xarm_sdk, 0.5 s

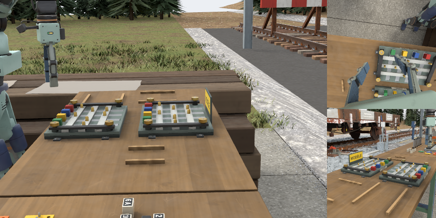R 395 -510 201, -1 -1 -100, -36 93 0, 89. Base. Camera 742 -1950 439, 1 97 -24, 100 -2 -2
arm.set_servo_cartesian([394.8, -509.9, 200.5, -179.8, -0.8, -158.6])
arm.set_gripper_position(550)
base.move(0.0, 0.0, 0.0)

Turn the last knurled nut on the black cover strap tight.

finish()
